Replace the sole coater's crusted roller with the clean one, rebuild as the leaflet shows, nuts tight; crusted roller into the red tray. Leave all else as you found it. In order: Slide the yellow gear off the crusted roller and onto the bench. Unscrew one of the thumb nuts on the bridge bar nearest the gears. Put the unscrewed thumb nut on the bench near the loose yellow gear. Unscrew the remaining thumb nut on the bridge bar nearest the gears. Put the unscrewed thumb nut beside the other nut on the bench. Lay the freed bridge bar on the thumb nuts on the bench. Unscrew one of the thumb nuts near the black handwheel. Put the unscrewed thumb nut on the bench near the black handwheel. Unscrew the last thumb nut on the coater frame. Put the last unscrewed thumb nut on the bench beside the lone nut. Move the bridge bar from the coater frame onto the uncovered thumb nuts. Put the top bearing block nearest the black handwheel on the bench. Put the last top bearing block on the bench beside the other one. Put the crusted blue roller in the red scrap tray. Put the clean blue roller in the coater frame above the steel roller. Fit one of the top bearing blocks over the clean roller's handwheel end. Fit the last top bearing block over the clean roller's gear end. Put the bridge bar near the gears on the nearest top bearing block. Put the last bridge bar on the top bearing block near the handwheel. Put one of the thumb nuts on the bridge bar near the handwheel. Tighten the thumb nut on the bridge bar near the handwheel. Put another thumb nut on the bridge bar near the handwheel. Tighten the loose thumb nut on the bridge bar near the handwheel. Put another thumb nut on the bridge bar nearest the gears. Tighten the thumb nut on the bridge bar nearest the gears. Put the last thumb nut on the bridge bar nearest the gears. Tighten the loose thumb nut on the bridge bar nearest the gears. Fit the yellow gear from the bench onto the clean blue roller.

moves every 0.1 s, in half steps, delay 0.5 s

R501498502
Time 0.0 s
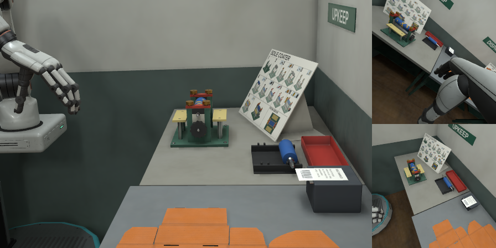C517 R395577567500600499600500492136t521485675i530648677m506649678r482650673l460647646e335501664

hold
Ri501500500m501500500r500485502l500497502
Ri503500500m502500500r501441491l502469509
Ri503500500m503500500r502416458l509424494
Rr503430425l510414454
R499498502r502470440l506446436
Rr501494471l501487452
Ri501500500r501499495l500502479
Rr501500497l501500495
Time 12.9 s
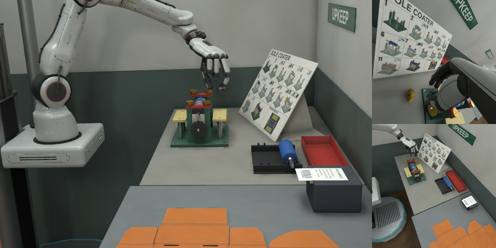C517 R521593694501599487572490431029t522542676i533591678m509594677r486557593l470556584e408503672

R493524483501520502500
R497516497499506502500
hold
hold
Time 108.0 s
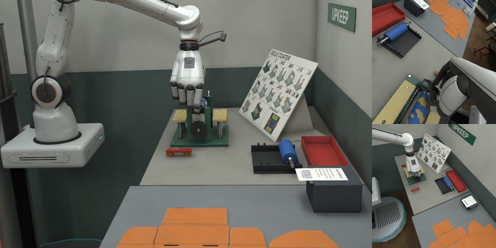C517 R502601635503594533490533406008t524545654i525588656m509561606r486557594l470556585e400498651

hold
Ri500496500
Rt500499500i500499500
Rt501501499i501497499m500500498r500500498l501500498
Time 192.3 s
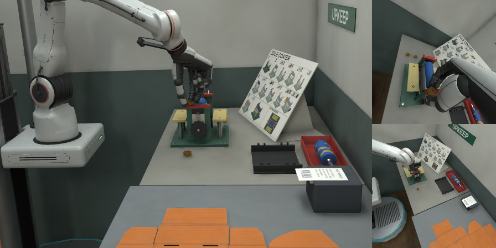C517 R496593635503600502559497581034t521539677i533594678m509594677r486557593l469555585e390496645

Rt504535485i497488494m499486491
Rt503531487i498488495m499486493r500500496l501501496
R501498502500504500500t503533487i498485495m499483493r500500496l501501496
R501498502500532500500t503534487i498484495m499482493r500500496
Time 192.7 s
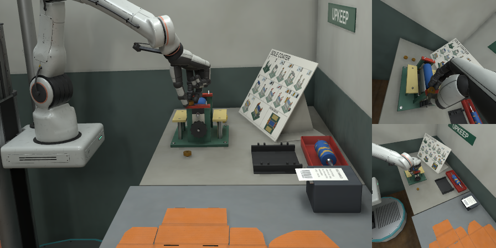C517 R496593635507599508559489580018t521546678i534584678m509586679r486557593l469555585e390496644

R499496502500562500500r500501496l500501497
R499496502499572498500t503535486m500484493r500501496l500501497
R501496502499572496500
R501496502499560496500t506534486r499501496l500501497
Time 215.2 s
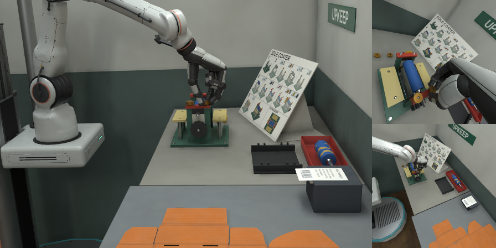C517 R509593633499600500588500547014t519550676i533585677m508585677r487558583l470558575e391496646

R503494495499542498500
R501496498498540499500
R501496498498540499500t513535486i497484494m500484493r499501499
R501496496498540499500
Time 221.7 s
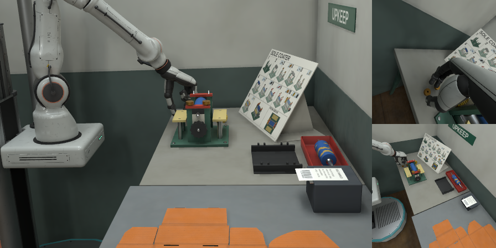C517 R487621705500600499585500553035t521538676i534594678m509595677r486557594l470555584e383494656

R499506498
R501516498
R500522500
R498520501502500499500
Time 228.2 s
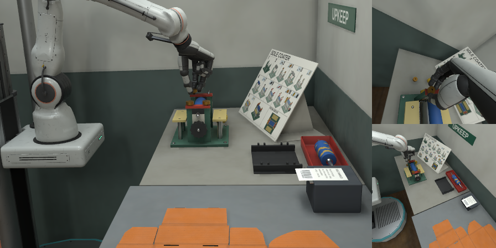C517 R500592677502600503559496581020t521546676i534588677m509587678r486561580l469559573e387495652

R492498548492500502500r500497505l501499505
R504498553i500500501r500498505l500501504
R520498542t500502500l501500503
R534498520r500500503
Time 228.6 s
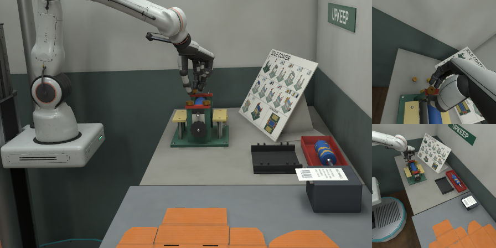C517 R500592677503600503559496581033t521540676i534595677m509594678r486561584l469559576e386495652

R544498501t497505500
R539498475t494505499
R527498455t488503499
R503498449t489496500
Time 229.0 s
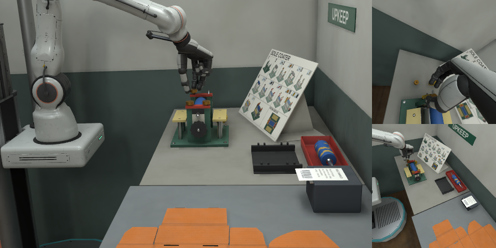C517 R500592685501600499559500581038t522535677i534594678m509594678r486557591l470556583e386495653

R478502456t493491502
R461500477500498500500t497489502
R456500499t501490502
R462500519t504493502
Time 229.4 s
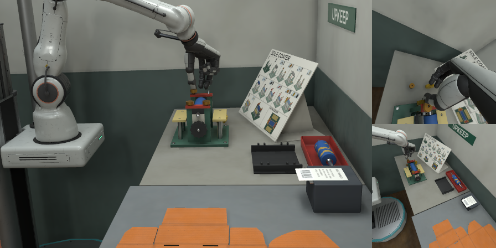C517 R507592687501600499559500580028t528545676i534594678m509594678r486557594l470555585e393496653

R471500533t507497501
R494500541t508501500
R517500539t507505499
R535500522t503508499
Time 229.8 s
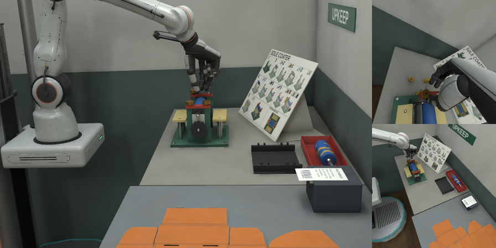C517 R505592678502600500559499581031t514542676i534594678m509594678r486557594l470555585e391495652

R544496501t500509499
R539496475t496508499
R528498457t490506499
R503498449t488498500
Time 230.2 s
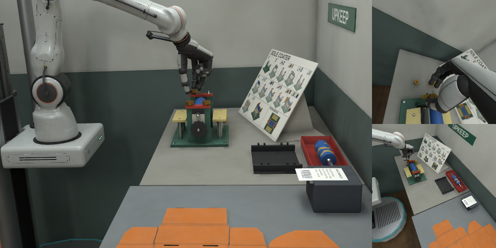C517 R500592684502600499559500581042t520530678i534594678m509594678r486557594l470555585e386495653

R479500454t490492501
R462500475t494487502
R454502498t499486503
R460502519t504489502
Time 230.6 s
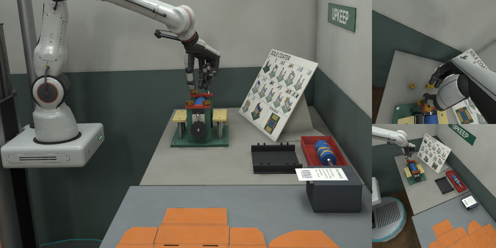C517 R507592687500600499559500581029t532544676i534594678m509594678r486557594l470555585e394496653

R471502533t507494502
R494500541t508500501
R515498540t507504500
R534498520t504508499
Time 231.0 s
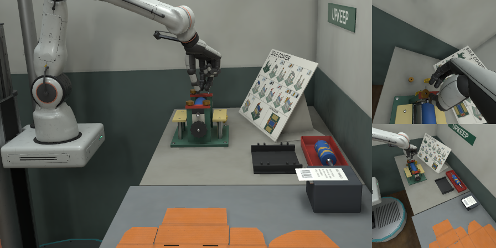C517 R505592679502600500559499581028t514545675i534594678m509594678r486557594l470555585e391495652

R544498501t500510498
R539498475t495510498
R528496457t490508499
R505496449t487499500
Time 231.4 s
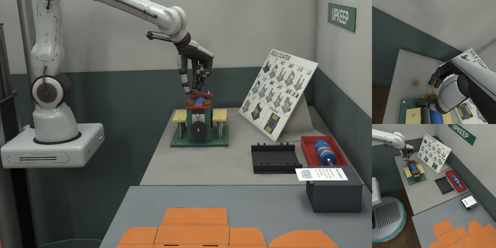C517 R500593684501600499559500581044t520529678i534594678m509594678r486557594l470555585e387495653

R479500454t489493501
R462500473t492486503
R455502494t498486503
R463502493t503488503
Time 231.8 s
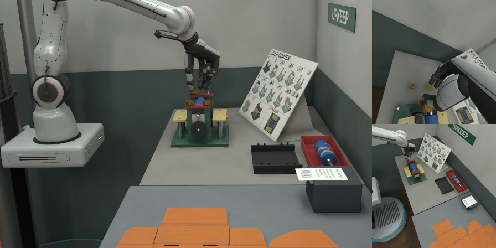C517 R507593687500600499559501581030t533542676i534594678m509594678r486557594l470555585e394496653

R474502488t507493502
R489500489t506499501
Rt504503500
Rt502505499
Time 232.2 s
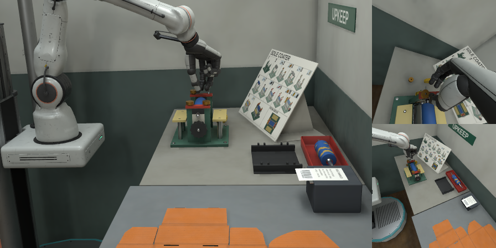C517 R505592679502600500559499581027t514546674i534594678m509594678r486557594l470555585e391495652

hold
R497498503
R494498522
R495498543
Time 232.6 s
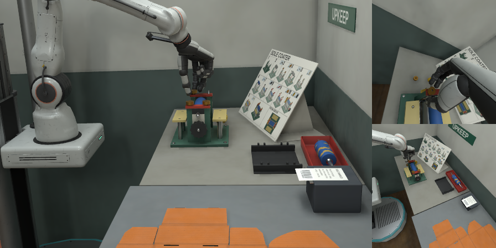C517 R500593677502600499559499581039t519534678i534594678m509594678r486557594l470555585e386495652

R506498546
R521498540
R534498520t499505499
R544498501t497506499
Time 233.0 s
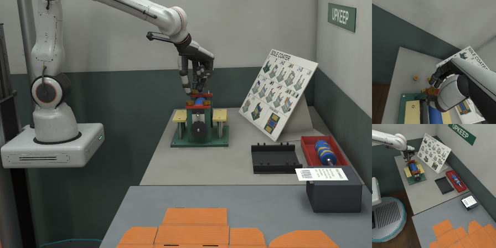C517 R500593677501600499558500581034t521539677i534594678m509594678r486557594l470555585e387495652

R539498475t494506499
R527498455t489503499
R503498449t491496500
R478500456t493491502
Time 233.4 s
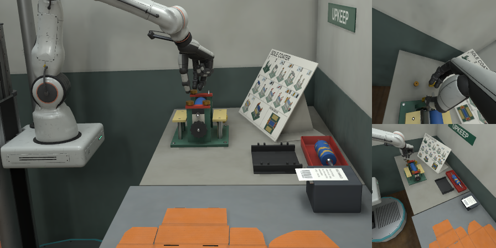C517 R501593686501600499559501581038t524535677i534594678m509594678r486557594l470555585e388495653

R463498477t498489502
R455500495t501490503
R464500495t504493502
R476502488t506497501
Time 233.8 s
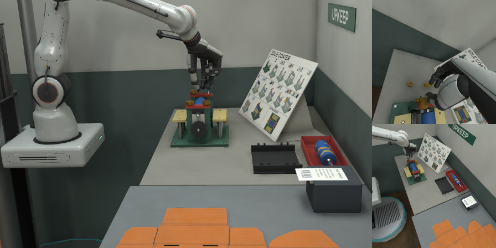C517 R509592684501600499559500581024t524549675i534594678m509594678r486557594l470555585e395496653

R490500486t504501500
Rt503503499
hold
hold
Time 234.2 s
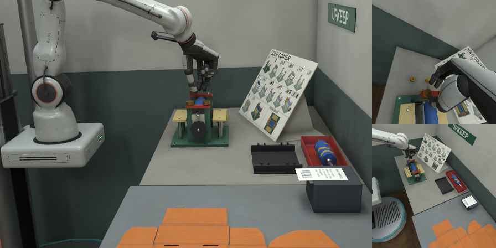C517 R503592679502600499558499581035t514538676i534594678m509594678r486557594l470555585e389495652

R498500499509480495500t500501500
R497500497518458491500
R500500494514452492500
R501500496506456498500t500503500i500496500m500497500
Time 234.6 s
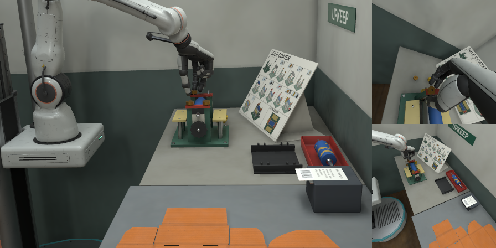C517 R500593677502600499558500581036t521536677i534594678m509594678r486557594l470555585e386495652

R499500498502472501500t500508500i500490500m500492500
Rt500512500i500487500m500488500
Rt500511500i500493500m500489500
Rt500501500m500499500
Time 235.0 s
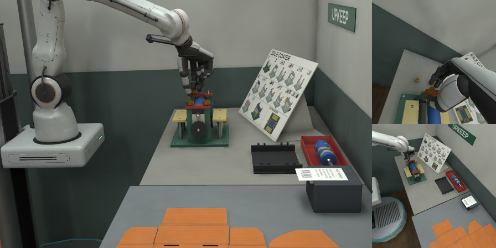C517 R500593677505600506545493589034t521538677i534594678m509594678r486557594l470555585e390495651

Rt501514495i498493497m499494496r500500498l500501498
Rt502527490i497487495m499488493r500500496l501500496
Rt504536485i496483493m499483491r500500496l501501496
R498498501500504500500i497483493r500500496l501501496
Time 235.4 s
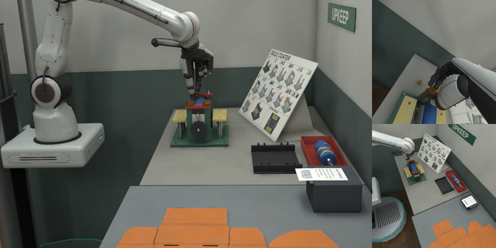C517 R500593677504599510525490596020t521545677i534585679m509587678r486557594l470555585e398497650

R498498501500530500500t503536486i497481493m499482492r500500496l501501496
R498498501500560500500r500500496
R496496501499576498500t504536486r500501496l500501497
R498496501499574496500i495484494r499501496l500501497
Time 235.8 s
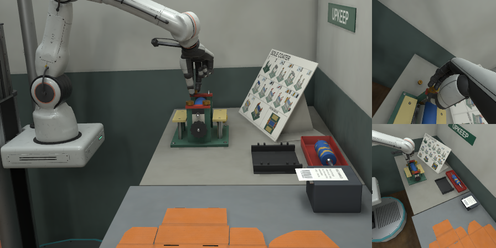C517 R500593677504599510525490596016t522547677i534583678m509586678r486557592l470556583e398497649

R501496502499562496500
R501496502499550496500t509536486r499501497l500501497
R502496501499544496500
R502496501499540496500
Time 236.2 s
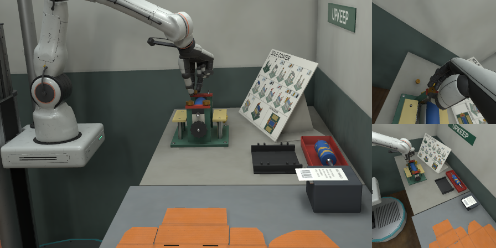C517 R500593677505600509547490588014t520548676i535581678m509585677r486557586l471557578e390495651

R502496499499532498500i497483493r500502498l500501499
R502496499498526499500
R502496499498524499500
R502496499499524498500r500502499
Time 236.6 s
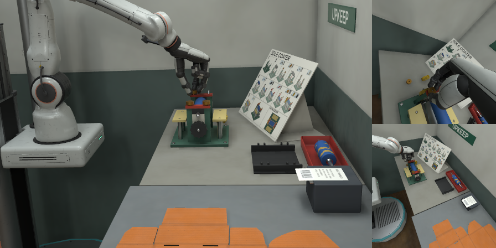C517 R500593677508599506582490556014t518548676i534581678m508585677r486558582l470558574e375494653

R501496498499526498500
R501496498498526499500
R501496498498524499500t510536485
R501496498498524499500
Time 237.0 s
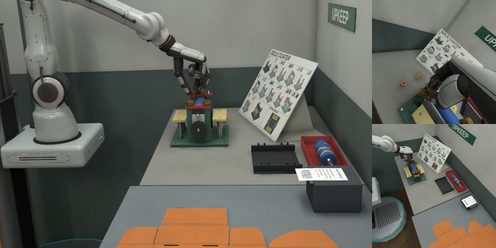C517 R500593677510599503594490533013t519548676i535581678m508584677r486560580l469559573e369494652

R501496496498526499500
R503496495499526498500
R503496495500528500500
R501496496498536501500
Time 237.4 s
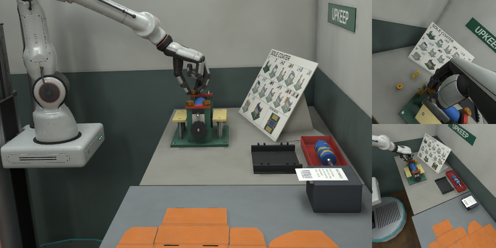C517 R500593678511599501598489514013t518548676i535580678m508584678r486561579l469559572e367494651

R501496498498546499500
R501496498498554499500
R499498498498564501500
R499498498498572501500
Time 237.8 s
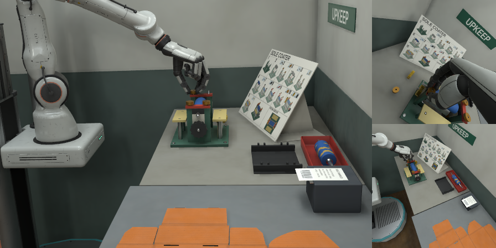C517 R500593678512599500599488495013t520548676i535581678m509584677r486561579l469559572e367494651

R501498498498574501500
R501498498498578501500
R501498496498576501500t510535486i495481493
R501498496499576502500
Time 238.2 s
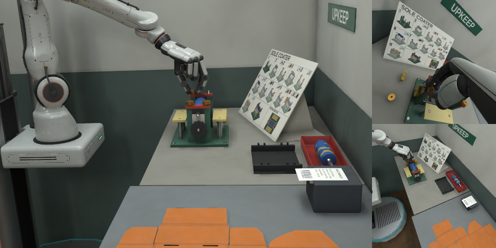C517 R500593678511599497592488463013t520548676i535581678m509584678r486561579l469559572e372494651

R501498496499578502500
R501498496499578502500
R500498494501578502500
R500496494501570502500
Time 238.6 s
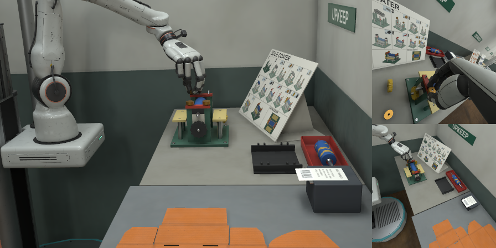C517 R500593678509599492559489420013t520548676i535582678m509584678r486561579l469559572e387495659

R498498494501544502500
R497498495501518502500
Rt513535487i495483493
hold
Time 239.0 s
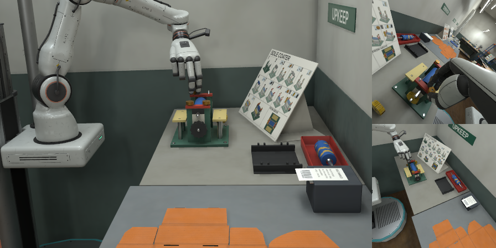C517 R500593678503599489506489401013t520548676i535581678m509584678r486561579l469559572e405501670

R498498499500500500500t514534487i495484493
hold
hold
hold
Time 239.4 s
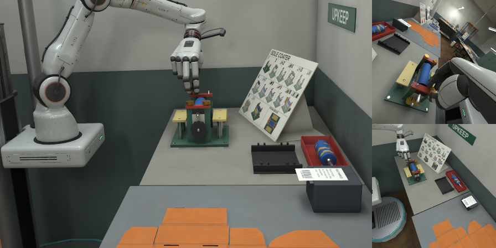C517 R501593678499599489473490404013t518548676i535580678m509584678r486561579l469559572e416507673

Rt512530489i496485494m499485493
R497498497t505513497i498494498m500494498
R495496495501504502500t500499500i500501500m501500500
Rt500499500m500501500
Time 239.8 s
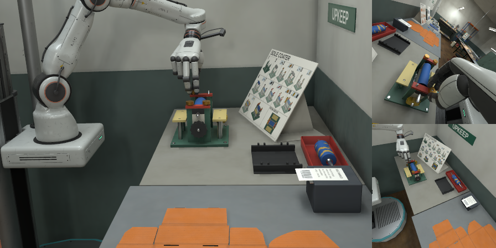C517 R501593678499599489474490404013t519548676i534581678m509585678r486561579l469559572e415507673

Rt500499500i500502500m500502500
Rt500499500i500502500m500502500
Rt501497500i500505500m500504500r500500501l500500501
Rt502493499i500511499m500508499r500499502l500500504
R497498497i499511500m500505500r500497509l501497507
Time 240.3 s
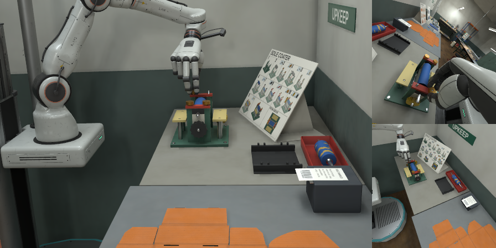C517 R501593678499599490473490404015t519547677i534581678m509585678r486561579l469559572e416507673

Rt502497500i499506500r500498505l501498504
Rr500498509l501497506
Ri500499500r500499507l501499505
Rt500501500i500499500l501499505
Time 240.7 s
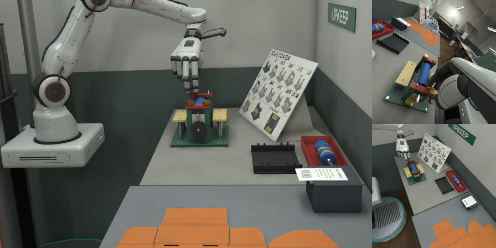C517 R500593678498599490472489404022t519544677i535585678m509588678r486561579l469559573e416507673

hold
R498496499r500500501
R498488499l500500501
R498478499t500499500i500501500m500501500
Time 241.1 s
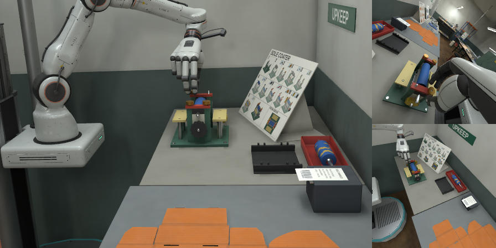C517 R500593677498599490472489404034t521538676i534595678m509593678r486558587l469557579e416507673

R498472507500484500500
R499472519501464504500
R497478536503444505500
R500484552503426505500
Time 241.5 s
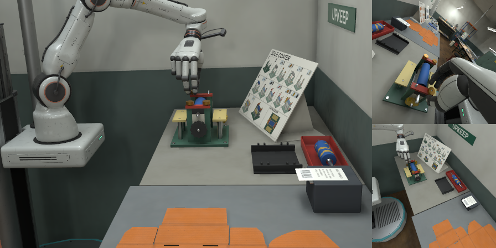C517 R500593678498599490472489404033t521539676i534594678m509593678r486557593l470556584e416507673

R499498558505416505500
R499514558505414505500
R499532550505414505500
R499542544507414504500
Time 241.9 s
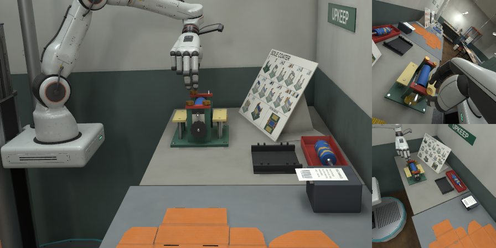C517 R500588680498599490485489402035t521538676i534595678m509594678r486557594l470556585e412505672

R497550536509414504500
R497552528509418502500
R497554519509420502500
R497556513509422502500
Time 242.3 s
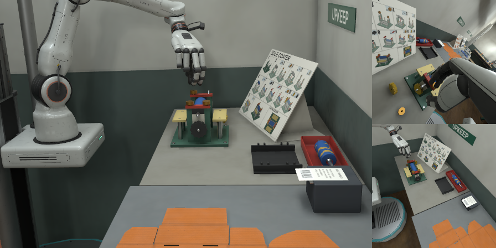C517 R501588692498600491544493410035t521538676i534595678m509594678r486557594l470556585e400499669

R498548507508434500500
R499534502508452498500
R498524501508464498500
R498522501506468498500
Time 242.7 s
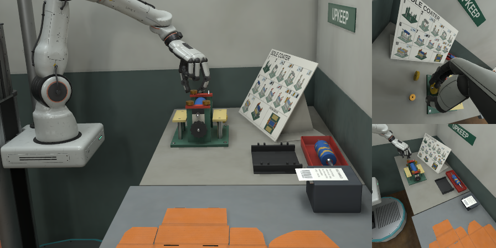C517 R501599700498600493589498454035t521538676i534595678m509594678r486557594l470556585e390496663

R498524501504468499500
R499522498504470501500
R499518498504476501500
R499516498504478499500
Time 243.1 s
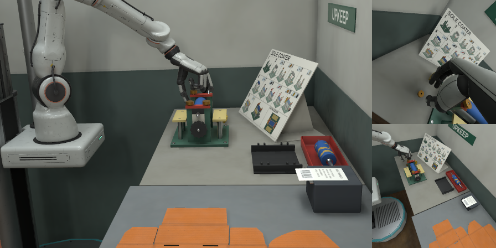C517 R501610703499600495600501503035t521538676i534595678m509594678r486557594l470556585e388495659

R499516498502478499500
R499516496502480499500
R499516498504480501500
R499516498504480501500
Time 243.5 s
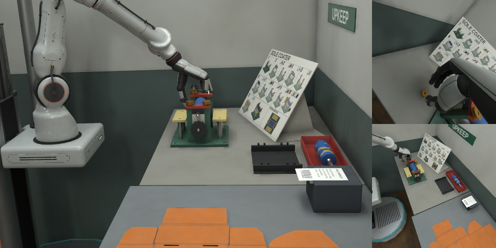C517 R501615704500600497596501528035t521538676i534595678m509594678r486557594l470556585e390495659

R499518498502482499500
R499522498502486499500
R498516499
R499504498502498499500
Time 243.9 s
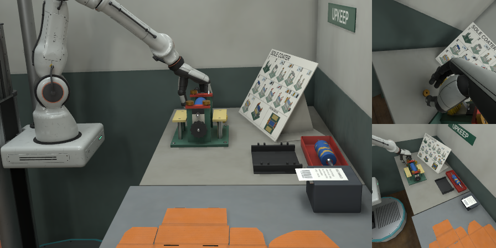C517 R501619704500600498590501543035t521538676i534595678m509594678r486557594l470556585e392496659

hold
hold
R498508499
R497518497
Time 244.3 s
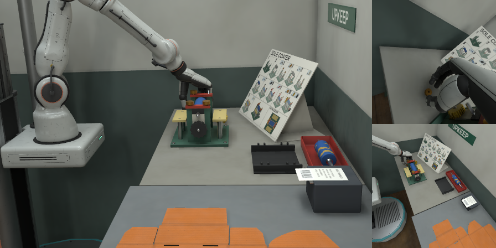C517 R501623704500600499583500555035t521538676i534595678m509594678r486557594l470556585e397497659

R497522497
R499518498
R499510498
R498502499
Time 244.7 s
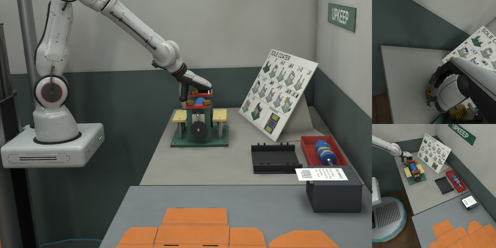C517 R501624704501600500583500556035t521538676i534595678m509594678r486557594l470556585e397497659

hold
Rt500502500i500498500m500497500
Rt500508500i500492500m500491500
Rt500512500i500488500m500489500
